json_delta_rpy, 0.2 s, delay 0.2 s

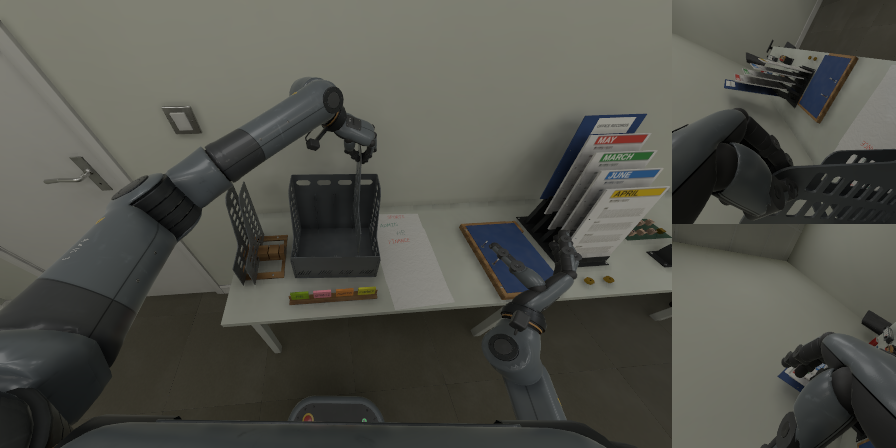R 412 -393 374, 99 3 15, -1 -95 30, 96, tips 17 -13 122, 29 106 123, 6 107 125, -18 107 121. L 696 -64 397, 39 -11 -91, 7 99 -9, 0, tips 17 -39 122, 24 -53 124, 6 -53 124, -14 -43 57. Base. Head 1 48. Camera 129 1 744, 67 1 -74, 1 -100 0

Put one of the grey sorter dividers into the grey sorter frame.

{"left": {"position": {"x": 0.2, "y": -0.1, "z": -4.3}}}
